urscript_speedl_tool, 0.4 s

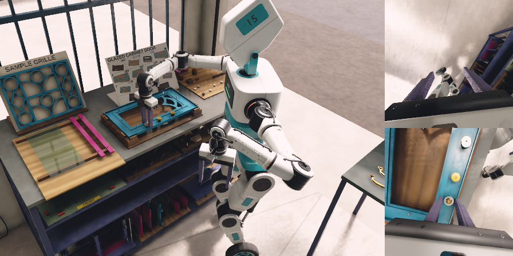R -191 1046 1376, 0 100 1, 73 0 -69, 40. L 126 954 890, 0 100 0, -96 0 26, 95. Base. Camera 1123, 3 61 79, 100 -4 0

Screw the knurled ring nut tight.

speedl(in_tool([0.000, 0.000, 0.000, 0.00, 0.00, 0.03]), a=5) # right
rq_move(200) # right
speedl(in_tool([0.000, 0.000, 0.000, 0.00, 0.00, 0.00]), a=5) # left
rq_move(66) # left
set_base([0.000, 0.000, 0.000])
